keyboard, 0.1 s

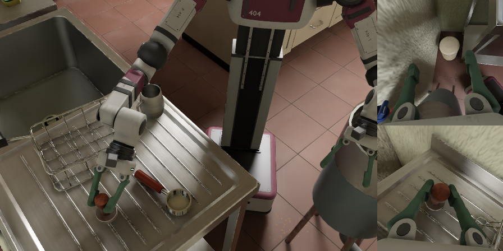R -212 791 418, -34 54 -77, -91 0 40, 29. L 421 817 525, -36 73 -58, -86 -2 51, 100. Camera 896, 0 76 65, 100 0 0

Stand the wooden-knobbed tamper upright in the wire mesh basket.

R> x29
